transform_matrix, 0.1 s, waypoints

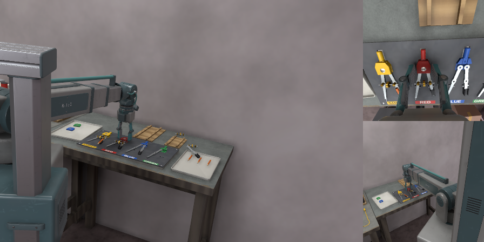R 613 -308 38, 5 -2 -100, -43 -90 0, 40. Base. Camera -797 -334 607, 94 -16 -31, -12 -98 13
matrix: 0.902 -0.429 0.047 0.613 -0.429 -0.903 -0.020 -0.308 0.051 -0.002 -0.999 0.038; gripper: 0.040
base: 0.000 0.000 0.000

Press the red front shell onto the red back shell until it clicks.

matrix: 0.902 -0.429 0.042 0.613 -0.429 -0.903 -0.018 -0.308 0.046 -0.002 -0.999 0.038; gripper: 0.041
